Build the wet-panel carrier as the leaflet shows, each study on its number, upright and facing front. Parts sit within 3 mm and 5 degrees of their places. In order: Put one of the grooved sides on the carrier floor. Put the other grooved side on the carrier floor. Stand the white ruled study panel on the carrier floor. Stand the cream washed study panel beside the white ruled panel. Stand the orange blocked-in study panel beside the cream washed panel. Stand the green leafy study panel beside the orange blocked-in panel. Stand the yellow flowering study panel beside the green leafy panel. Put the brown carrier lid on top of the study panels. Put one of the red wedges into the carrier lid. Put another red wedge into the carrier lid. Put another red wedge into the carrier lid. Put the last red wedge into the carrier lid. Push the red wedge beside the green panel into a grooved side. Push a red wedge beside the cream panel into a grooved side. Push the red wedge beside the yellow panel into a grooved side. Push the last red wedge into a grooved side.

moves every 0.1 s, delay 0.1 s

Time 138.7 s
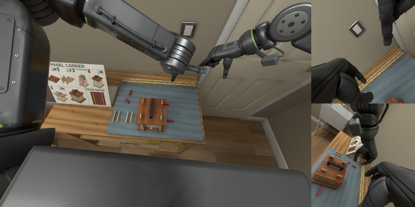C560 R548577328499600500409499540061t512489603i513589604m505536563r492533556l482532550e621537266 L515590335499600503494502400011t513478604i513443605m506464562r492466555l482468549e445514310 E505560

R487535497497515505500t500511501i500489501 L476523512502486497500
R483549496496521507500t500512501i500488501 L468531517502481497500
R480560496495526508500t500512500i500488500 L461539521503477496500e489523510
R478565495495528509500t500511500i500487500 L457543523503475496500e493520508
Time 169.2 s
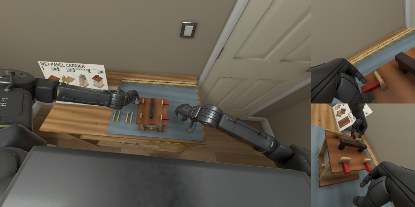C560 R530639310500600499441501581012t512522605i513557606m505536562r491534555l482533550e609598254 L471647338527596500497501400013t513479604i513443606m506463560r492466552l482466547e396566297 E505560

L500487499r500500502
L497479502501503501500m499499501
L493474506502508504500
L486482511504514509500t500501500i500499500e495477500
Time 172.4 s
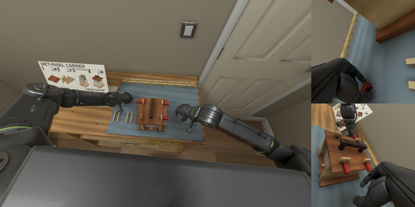C560 R530639310500600499441501581012t512522605i513557606m505536562r491534555l482533550e609598254 L447681357483597520425500433009t512476604i513445605m505463562r492466555l482467550e405581298 E505560

L500500499t501496500i500504500
Lt500495500i500504500
Lt500495500i500504500
Lt500495500i500504500
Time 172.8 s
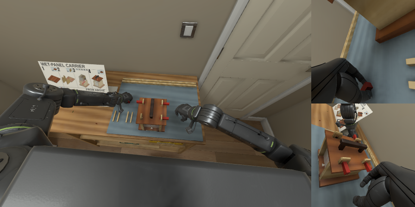C560 R530639310500600499441500581012t512522605i513557606m505536562r491534555l482533550e609598254 L447681357483597520425500433004t512473605i513449605m505463562r492466555l482467550e405581298 E505560

Lt501496500i501505500
Lt501495498i500504498
Lt501491497i501507497m500500497r500500497l500500498
hold
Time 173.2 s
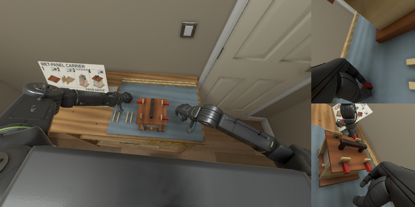C560 R530639310500600499441500581012t512522605i513557606m505536562r491534555l482533550e609598254 L447681357483597520425500433002t512471605i513450605m505463562r492466555l482467549e405581298 E505560

Lt501490498i501508498
Lm500500497r499500498l500500498
hold
Lt502491497m500500497r500500498l500500498
hold
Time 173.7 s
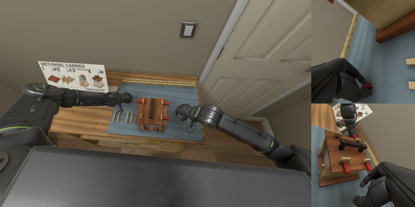C560 R530639310500600499441500581012t512522605i513557606m505536562r491534555l482533550e609598254 L447681357483597520425500433001t512470605i513450606m505463558r492466552l482467547e405581298 E505560

Lm500500498r500500498l500499498
L500495499
L500485499m500500498r500499498
L500474495500505500500t501492498i501507498
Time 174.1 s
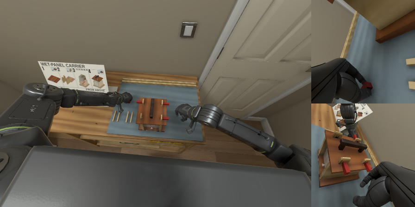C560 R530639310500600499441501581012t512522605i513557606m505536562r491534555l482533550e609598254 L447680357483597520425500434001t512470605i513450606m505463556r492466550l482466545e404580298 E505560

L501464488500514500500t501495498i501505498r500499500
L502464480500523500500m500500501l500500501
L502470473500531500500i501506498r500500501
L503478469500535500500t501493498
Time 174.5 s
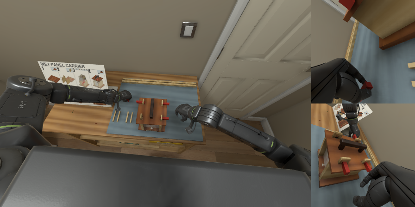C560 R530639309500600499441501581012t512522605i513557606m505536562r491534555l482533550e609598254 L448671355485596522418500442002t512471605i513450605m505463555r492465549l482466544e400572298 E505560

L503483468500538500500t501492498i501507498
L503485468499539500500i501508498
L503486467499539500500t501491498i501509498m500500499r500499499l501500499
L503486467499539500500e498485502
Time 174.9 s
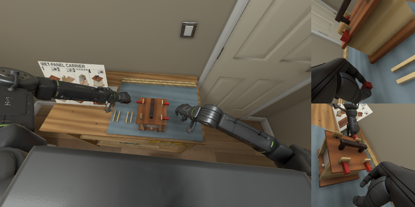C560 R530639310500600499441501581012t512522605i513557606m505536562r491534555l482533550e609598254 L449665345495596527402500479001t512470604i513450605m505463556r492465550l482466545e396564298 E505560

L503486467499539500500i501509497e496490499
L503486468499540500500l500500499e494496495
L502485468499540500500e493501493
L502486468500540501500e493504492
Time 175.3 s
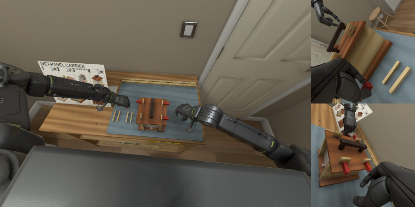C560 R530638310500600499441501581012t512522605i513557606m505536562r491534555l482533550e609598254 L451660335506596526402501521001t512470605i513450606m505463555r492464549l482466544e395560297 E505560

L502486468500539501500e494505493
L503485470500539501500e497506496
L505483474500539501500e501502501
L507479478500539501500
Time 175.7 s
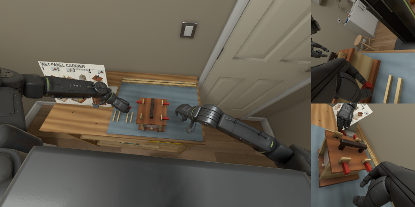C560 R530639310500600499441501581012t512522605i513557606m505536562r491534555l482533550e609598254 L453655324517596521423500564001t512470605i513450606m505463555r492464549l482466544e392561294 E505560

L510476482499540500500
L512473486499540500500
L513472488499540500500
L516475488500539501500
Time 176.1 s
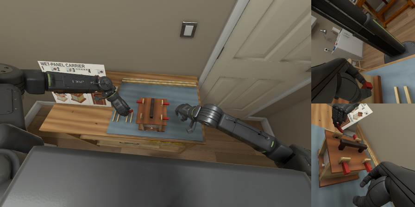C560 R530638310500600499441501581012t512522605i513557606m505536562r491534555l482533550e609598254 L456648319524596513453500588001t512470605i513450606m505463555r492464549l482466544e395559297 E505560

L518482488500538501500
L519495490500531501500
L518510493500521500500
L514516496t501492497i501508497
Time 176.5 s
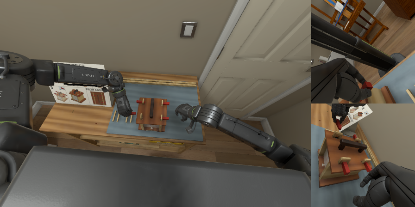C560 R530638310500600499441501581012t512522605i513557606m505536562r491534555l482533550e609598254 L462643315526597501496500600001t512470605i513450606m505463555r492464549l482466544e404557305 E505560

L508513497t501494498i501505498l500500501
L503506498500501500500m500500501r500501501
Ll500500502
Lm500501502
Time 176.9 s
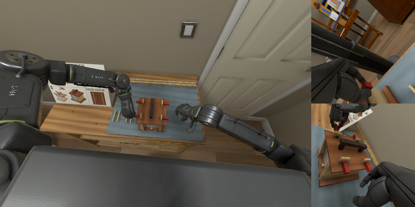C560 R530638309500600499441501581012t512522605i513557606m505536562r491534555l482533550e609598254 L464647314526596499502500600002t512471605i513450605m505463555r492465549l482466545e407559307 E505560

hold
L501500499
L503500499499501499500
L506499499498501499500
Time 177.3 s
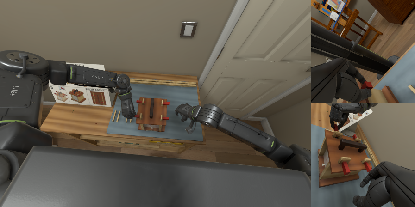C560 R530638310500600499441501581012t512522605i513557606m505536562r491534555l482533550e609598254 L465647315526596499502500600001t512470605i513450605m505464557r492465550l482466546e407560307 E505560

L509499499498501499500
L510499498
L510500498
L510501498
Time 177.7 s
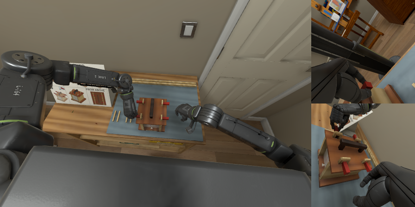C560 R530638309500600499441501581012t512522605i513557606m505536562r491534555l482533550e609598254 L468647314527596497503502600001t512470605i513450605m505464557r492465550l482466546e409560308 E505560

hold
hold
hold
hold
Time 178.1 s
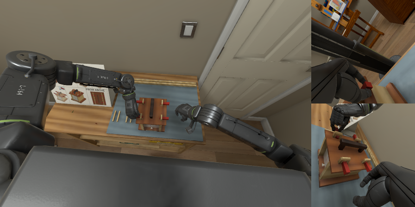C560 R529638309500600499441500581012t512522605i513557606m505536562r491534555l482533550e609598254 L469647314527596497503502600001t512470605i513450605m505464557r492465550l482466546e411561309 E505560

Lt501496499i501505499r500500501
L500499499t500499500i500502500r500500501
Lt500501500i500499500r500500499
Lt500501500i500499500r500500499
Lt500502500i500498500
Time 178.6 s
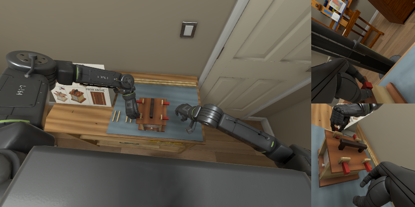C560 R530638309500600499441501581012t512522605i513557606m505536562r491534555l482533550e609598254 L470647314527596497503502600003t512472605i513449606m505464557r492465550l482466546e411561309 E505560

Lt500502500i499497500
Lt500506500i499494500m500500501r500500501
Li499496500m500500502r500500502l500501502
Lt501504500m500501503r500500503
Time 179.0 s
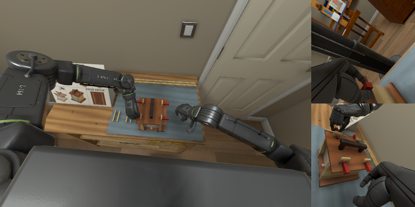C560 R530638309500600499441501581012t512522605i513557606m505536562r491534555l482533550e609598254 L470647314527596497503502600008t512475605i513445606m505463557r492465550l482466546e411561309 E505560

Lm500501503r499500503l500501502
Lm500500502l501501502
Lm500500502r500500502
R499499499 L500498499
R494499503501499504500 L500490499m500499502l500500501
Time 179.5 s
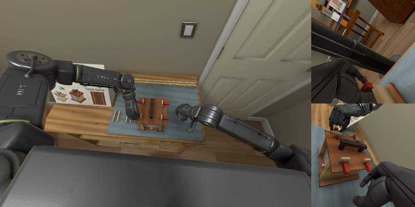C560 R530638309500600499441501581012t512522605i513557606m505536562r491534555l482533550e609598254 L470647314527596497503502600011t513478605i513443606m505464561r492466554l482467549e411561309 E505560

R488497508501499509500 L499480499499499500500m500499501r500500501
R479496517502500516500 L498469501497493501500e491483497
R471494523502500523500 L497465504495485503500r500501501e488481495
R464494529503500528500 L496473507492476504500e486487493
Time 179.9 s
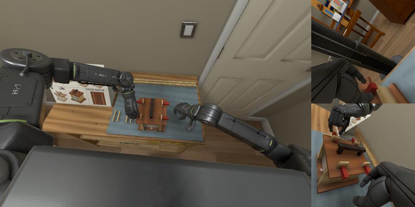C560 R525638313489599500441493580012t512522605i513557606m505536562r491534555l482533550e607599255 L469641315527596497499504600012t513478605i513443606m505464562r492466555l482467550e408556308 E505560

R460494532503500531500 L495486509490470506500e488497493
R460499533504500531500 L494496510489467506500e489502493
R462505530503501529500 L493501511488465507500
R472514523503501523500 L493503511488465507500
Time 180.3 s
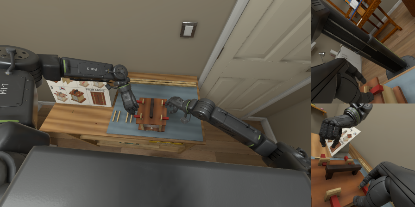C560 R513637322462592502445476580011t512522605i513557606m505536562r491534555l482533550e603603257 L468636317523597495472512595012t513478605i513443606m505464562r492466555l482467550e405555306 E505560

R482521514502501515500 L493504511489464507500
R491525507 L493504511489465507500
R496523502501500504500 L493504511489464507500
R499516500 L493504511488464506500
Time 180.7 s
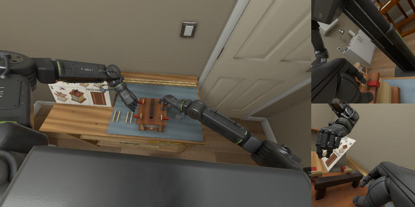C560 R505643328444583504452464580011t512522605i513557606m505536562r491534555l482533550e597607260 L465637321518598489433520571012t513478605i513443606m505464562r492466555l482467550e400557302 E505560

L492504511488464505500
R501503499 L492504511488464502500
L492504511489464499500
L491504511489464496500
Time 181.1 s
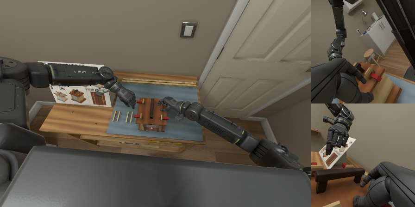C560 R505646328443582504452463579011t513523605i513557606m505536562r491534555l482533550e597607260 L463639325519597483410524536012t513478605i513443606m505464562r492466555l482467550e395559298 E505560

L491504511489465494500
Rt499499500 L491504511490465492500
Rt499498500 L491504511490465492500
L491504510490464492500
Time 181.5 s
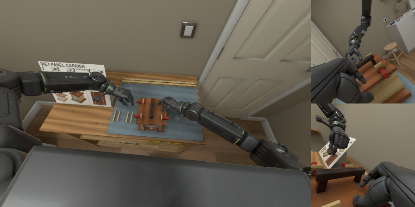C560 R505646328443582504452463579011t513523605i513557606m505536562r491534555l482533550e597607260 L461640328530593481405531501012t513478605i513443606m505464562r492466555l482467550e391562293 E505560

L491504510490464492500
R500500499t499498500 L491504509490464491500
L492505510490464491500
L497509509490466492500
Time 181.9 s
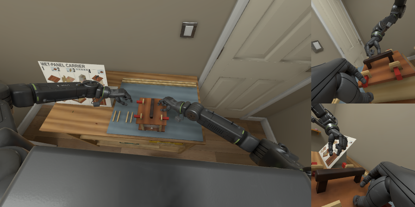C560 R505646328443582504452463579011t513523604i513557606m505536562r491534555l482533550e597607260 L458641333547587487418538456012t513478605i513443606m505464562r492466555l482467550e384567283 E505560

Rt499498500 L503515507491468493500
L510519504493477495500
Rt499497501 L515520500496486497500
L514515499
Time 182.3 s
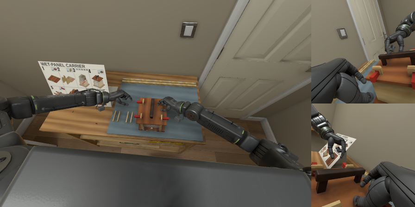C560 R505646328443582504452463579011t513523604i513557606m505536562r491534555l482533550e597607261 L459645335556583495439537431012t513478605i513443606m505464562r492466555l482467550e383572279 E505560

hold
hold
hold
hold
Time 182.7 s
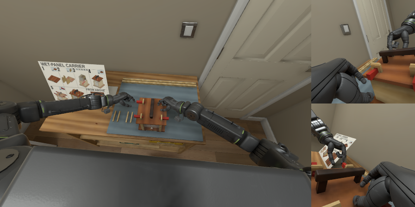C560 R505646328443582504452463579011t513522605i513557606m505536562r491534555l482533550e597607260 L462649336557582497443537427012t513478605i513443606m505464562r492466555l482467550e385576278 E505560

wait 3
L501499499
Rt498496500
hold
hold
R500502499
R500504499
R500505499
R500505499
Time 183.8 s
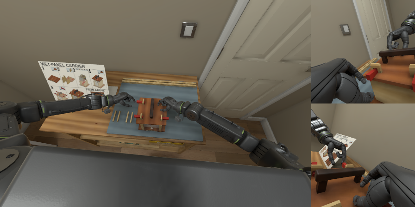C560 R505646328443582504452463579011t513523604i513557606m505536562r491534555l482533550e597607261 L462649336557582497443537427012t513478605i513443606m505464562r492466555l482467550e385576279 E505560

R500505499
R500505499
R500505499t496494502
hold
R499505499t494492502
hold
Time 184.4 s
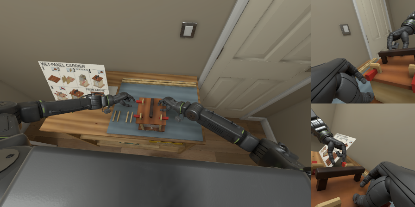C560 R505647329443582504452463579008t515525604i513557606m505536562r491534555l482533550e597607261 L462649336557582497443537427012t513478605i513443606m505464562r492466555l482467550e385576279 E505560

Rt493490501
hold
Rt492489501 L501500500
R499506499t492488501 L505500500
Rt491488501 L509500500
Rt491487501 L512500499
Rt491487501 L513500500
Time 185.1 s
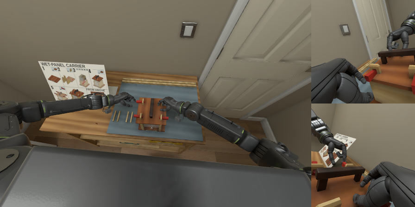C560 R505647329443582504452463579009t515525604i513557606m505536562r491534555l482533550e597607262 L463649336557582497443537427012t513478605i513443606m505464562r492466555l482467550e385577280 E505560

Rt490486501 L512500500
L513500500
Rt491486501 L514500499i500496500
Rt491486501 L515500499499501500500i500494501
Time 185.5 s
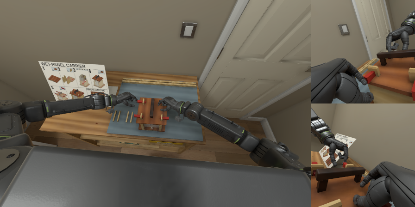C560 R505646329443582504452463579010t513524604i513557606m505536562r491534555l482533550e598607262 L467649336557582497443537427009t513478605i513448605m505464562r492466555l482467550e387578281 E505560

hold
R499507499 L508500499i500493501
R499506499t491486501 Li500493501
Rt491486501 Li500492501
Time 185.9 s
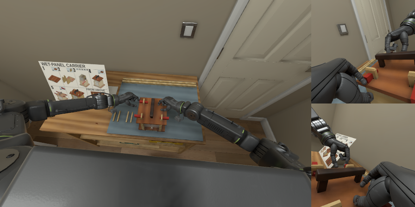C560 R505646329443582504452463579011t513523604i513557606m505536562r491534555l482533550e597607262 L470649336557582496443537427010t513478605i513447604m505463562r492466555l482467550e388579282 E505560

Rt491486501 Li500492502
Rt492486501 Li499491502
R500507499 L498499500
L488499501i499491501
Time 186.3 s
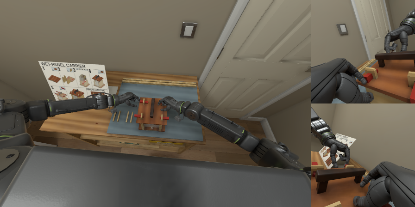C560 R505646329443582504452463579011t512522605i513557606m505536562r491534555l482533550e598607262 L470649336557582496443537427011t513478605i513445605m505463562r492466555l482467550e388579282 E505560

R500506499 L481499495i500491501
Rt492485500 L477499484i500495500
L480499469i500504500
R499506498 L486498456i500506499
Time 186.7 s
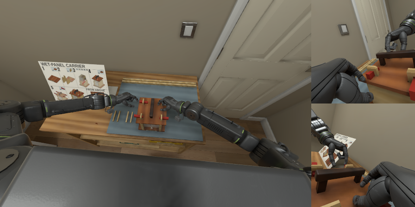C560 R505646329443582504452463579011t513523605i513557606m505536562r491534555l482533550e597607261 L465649335557582496442537427015t513478605i513437606m505463562r492466555l482467550e385577279 E505560

L492499449
Rt491485500 L495499448i500503499
L499500456
Rt492485500 L504501470i500501500
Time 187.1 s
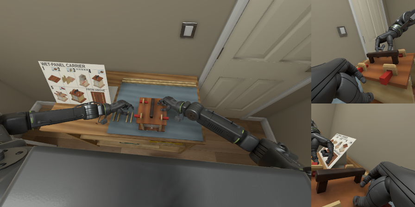C560 R505646329443582504452463579011t512522605i513557606m505536562r491534555l482533550e597607261 L461649320557582496442537427012t513478605i513442605m505463562r492466555l482467550e380575268 E505560

R500507499 L509502483
L512501492
L513501496
L513500499
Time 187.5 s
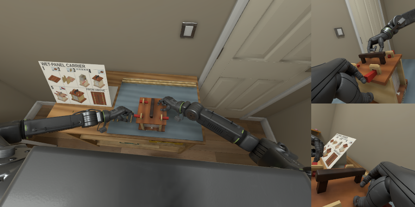C560 R505646329443582504452463579011t512522604i513557606m505536562r491534555l482533550e597607262 L464649312557582496442537427012t513478605i513443605m505464562r492466555l482467550e379577264 E505560

L513500499
Rt493486500 L513500500
L512500499i500497501
L510500499i500496501
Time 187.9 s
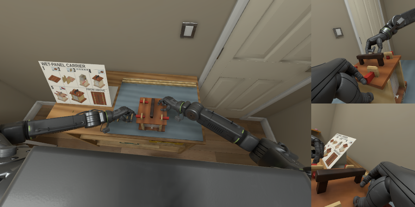C560 R505646329443582504452463579012t512521604i513557606m505536562r491534555l482533550e598607262 L467649312557582496443537427010t513478605i513447604m505464562r492466555l482467550e380579264 E505560

Rt494487501 Li500495501
Li500495501
Rt494488502 Li500494501
hold
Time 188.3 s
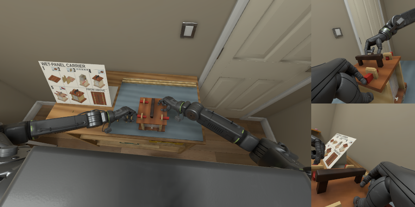C560 R505646329443582504452463579012t512521603i513557606m505536562r491534555l482533550e597607262 L468649312557582496443537427011t513478605i513446605m505463562r492466555l482467550e380580264 E505560

Rt494489502
L504500500i500494502
Rt494488501 Li500493502
L504500500
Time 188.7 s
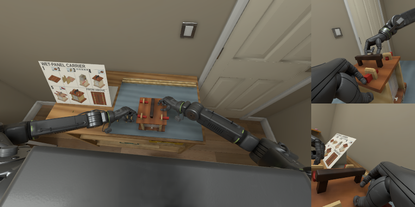C560 R505646329443582504452463579011t512523604i513557606m505536562r491534555l482533550e597607262 L468649312557582496443537427011t513478605i513445605m505463562r492466555l482467550e380580264 E505560

hold
Rt495488501 Li500493501
R500507499
hold
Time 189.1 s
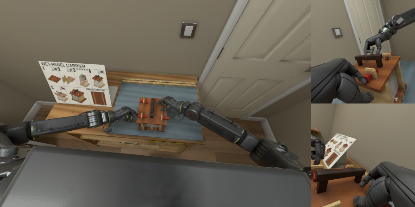C560 R505646329443582504452463579011t512523604i513557606m505536562r491534555l482533550e597607262 L469649312557582496443537427011t513478605i513445606m505463562r492466555l482467550e380580264 E505560

hold
R499494499 L493498501i499492500
R501480499 L484496503500500500500
R509469500501501500500 L481489511
R522465501t500498500 L486482518i500503500
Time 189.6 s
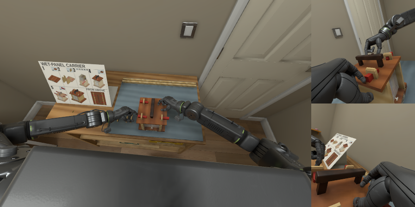C560 R505645328443582503452463579018t509516605i513557606m505536562r491534555l482533550e597607261 L467649312557582496442537427014t513478605i512438606m505463562r492466555l482467550e379578264 E505560

R539480501501500500500t504507500 L507477525i500506500
R552500503t504510499 L528475530
R556518506499500501500t503508499e534458507 L545477533
R551529508 L549481534
